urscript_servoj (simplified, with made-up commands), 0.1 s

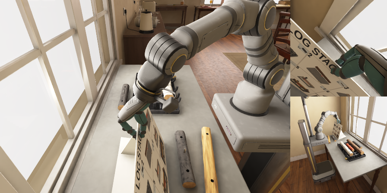R joints -27 34 12 69 -24 60 44, 515 288 1055, -23 -1 -97, 97 1 -23, 0, tips 13 31 104, 18 42 105, 3 42 105. Torso joints 575. Base. Camera 488 584 1373, 2 -83 -56, -100 -2 -1
servoj([-0.4652, 0.5871, 0.2165, 1.2094, -0.4132, 1.0476, 0.7697])
rq_move(255)
set_thumb([0.013, 0.031, 0.104])
set_index([0.018, 0.042, 0.105])
set_middle([0.003, 0.042, 0.105])
set_torso([0.575])
set_base([0.000, 0.000, 0.0000])

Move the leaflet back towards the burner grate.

servoj([-0.4776, 0.5087, 0.2189, 1.2902, -0.4045, 1.0603, 0.8083])
set_thumb([0.014, 0.041, 0.101])
set_index([0.017, 0.034, 0.103])
set_middle([0.004, 0.040, 0.104])
set_base([0.000, 0.000, -0.0001])
